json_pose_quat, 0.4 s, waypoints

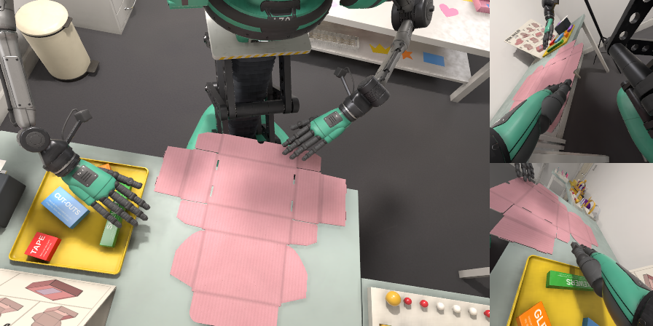R 382 -430 787, 9 10 -99, 66 74 13, 30, tips 55 104 74, 27 144 97, 4 154 102, -18 145 97, -40 123 84. L 284 121 762, 4 -7 -100, -29 95 -7, 29, tips 55 -103 74, 26 -141 100, 4 -153 102, -18 -144 97, -40 -123 85. Base. Camera 664 -235 1524, -40 17 -90, 19 98 10
{"right": {"position": [0.382, -0.430, 0.787], "rotation": [0.024, 0.354, 0.933, 0.060], "gripper": 0.030, "thumb": [0.055, 0.104, 0.074], "index": [0.027, 0.144, 0.097], "middle": [0.004, 0.154, 0.102], "ring": [-0.018, 0.145, 0.097], "little": [-0.040, 0.123, 0.084]}, "left": {"position": [0.284, 0.121, 0.762], "rotation": [0.013, -0.149, 0.988, -0.036], "gripper": 0.029, "thumb": [0.055, -0.103, 0.074], "index": [0.026, -0.141, 0.100], "middle": [0.004, -0.153, 0.102], "ring": [-0.018, -0.144, 0.097], "little": [-0.040, -0.123, 0.085]}, "base": [0.000, 0.000, 0.000]}

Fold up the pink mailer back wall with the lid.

{"right": {"position": [0.382, -0.435, 0.787], "rotation": [0.025, 0.340, 0.938, 0.063], "index": [0.027, 0.143, 0.097], "little": [-0.040, 0.123, 0.085]}, "left": {"position": [0.276, 0.117, 0.757], "rotation": [0.011, -0.132, 0.990, -0.040], "thumb": [0.055, -0.104, 0.074], "index": [0.027, -0.144, 0.096]}}
